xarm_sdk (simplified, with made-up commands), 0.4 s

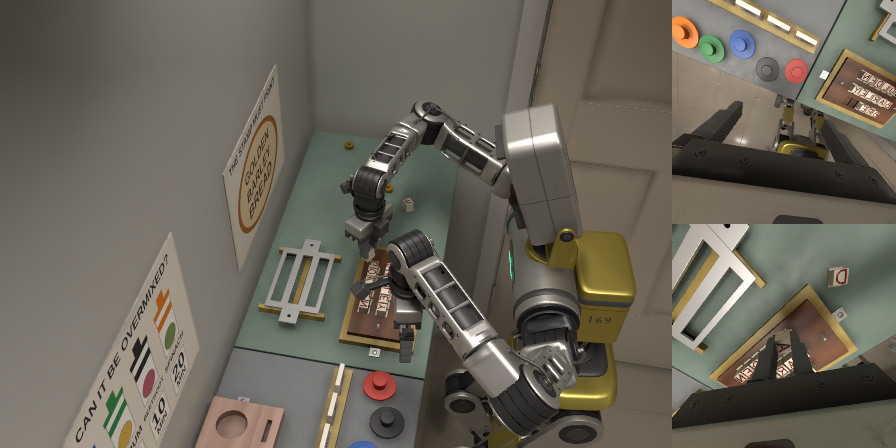R 413 -110 81, 0 0 -100, -58 -81 0, 19. L 325 229 242, 0 0 -100, 7 -100 0, 110. Base. Camera 345 1084 1382, 8 -70 -71, -99 -10 -2
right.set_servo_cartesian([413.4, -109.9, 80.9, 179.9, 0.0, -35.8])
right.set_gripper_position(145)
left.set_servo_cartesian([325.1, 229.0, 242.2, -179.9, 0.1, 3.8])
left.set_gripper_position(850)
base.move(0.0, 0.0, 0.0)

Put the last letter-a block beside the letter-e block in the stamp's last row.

right.set_servo_cartesian([387.2, -78.6, 80.0, 179.8, -0.1, 1.2])
right.set_gripper_position(0)
left.set_servo_cartesian([325.1, 229.0, 242.3, -179.9, 0.1, 3.8])
